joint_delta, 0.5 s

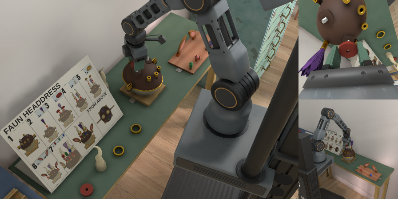R joints 17 23 116 0 40 -65, 447 -116 195, 1 0 -100, -74 67 0, 44. Torso joints 517. Base. Camera 32 754 1152, 24 -58 -78, -92 -38 0

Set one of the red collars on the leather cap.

R499544504500452500490
